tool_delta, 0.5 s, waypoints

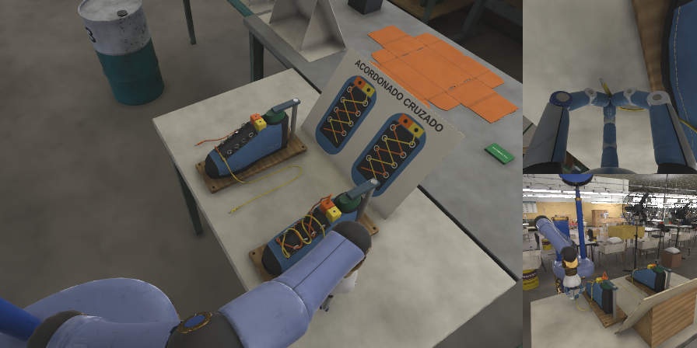R 157 818 283, 0 100 -1, 38 1 93, 1, tips 0 -10 133, 9 5 133, -4 2 133. Base. Camera 856, 0 79 61, 100 0 0

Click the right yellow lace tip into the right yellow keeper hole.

R492511433478502476499t500501499i497498498m503498497 B500500500
